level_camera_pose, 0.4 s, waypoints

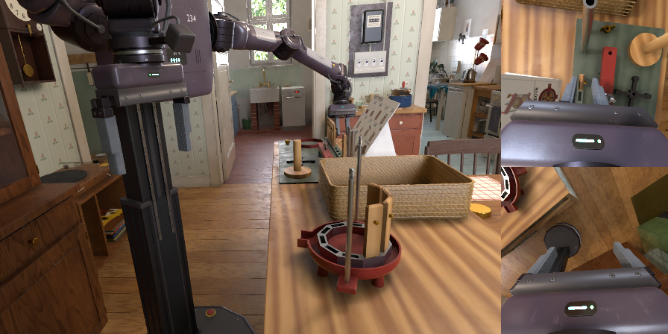R -144 109 425, 0 100 0, -54 0 -84, 110. L 384 298 1321, -4 89 -45, -100 -1 8, 28. Base. Camera 447, -2 31 95, 100 6 0
R464527356500600500446500416110 L596574580496589455400499508028 B500500500

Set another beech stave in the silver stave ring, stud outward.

L596580580496589455400500508028
